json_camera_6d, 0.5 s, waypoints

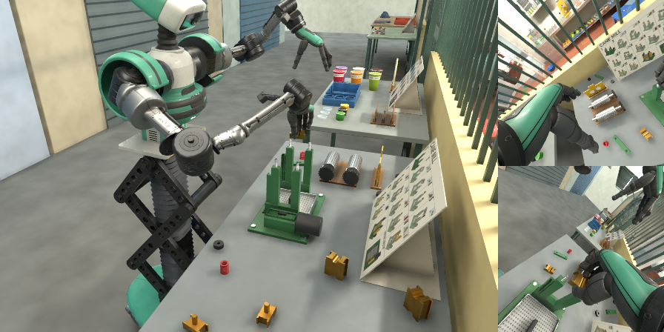R 151 -111 1222, 7 79 61, 19 -61 77, 24, tips 15 29 124, 21 68 125, 4 67 125, -12 65 121, -27 65 109. L 224 -358 1353, 0 90 44, -96 -13 25, 96, tips 15 12 123, 21 -106 124, 4 -106 125, -13 -107 122, -28 -104 102. Base. Camera 706, -1 -90 -44
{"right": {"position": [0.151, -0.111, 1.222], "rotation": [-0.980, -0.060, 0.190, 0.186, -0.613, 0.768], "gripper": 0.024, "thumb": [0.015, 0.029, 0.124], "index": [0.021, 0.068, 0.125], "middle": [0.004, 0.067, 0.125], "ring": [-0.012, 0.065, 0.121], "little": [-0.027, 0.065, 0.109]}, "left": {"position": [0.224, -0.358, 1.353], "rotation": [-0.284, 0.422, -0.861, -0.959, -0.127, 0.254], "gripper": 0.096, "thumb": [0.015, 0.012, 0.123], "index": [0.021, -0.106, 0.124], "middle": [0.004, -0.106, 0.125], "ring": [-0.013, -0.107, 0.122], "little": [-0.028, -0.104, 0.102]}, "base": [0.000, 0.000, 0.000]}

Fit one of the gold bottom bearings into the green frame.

{"right": {"position": [0.157, -0.108, 1.230], "rotation": [-0.975, -0.059, 0.215, 0.204, -0.621, 0.757], "gripper": 0.009, "thumb": [0.016, 0.049, 0.117], "index": [0.021, 0.056, 0.121], "middle": [0.005, 0.061, 0.123], "ring": [-0.012, 0.062, 0.120], "little": [-0.027, 0.065, 0.109]}, "left": {"position": [0.224, -0.358, 1.353], "rotation": [-0.284, 0.421, -0.861, -0.959, -0.127, 0.254], "gripper": 0.096, "thumb": [0.015, 0.012, 0.123], "index": [0.021, -0.106, 0.124], "middle": [0.004, -0.106, 0.125], "ring": [-0.013, -0.107, 0.122], "little": [-0.028, -0.104, 0.102]}, "base": [0.000, 0.000, 0.000]}
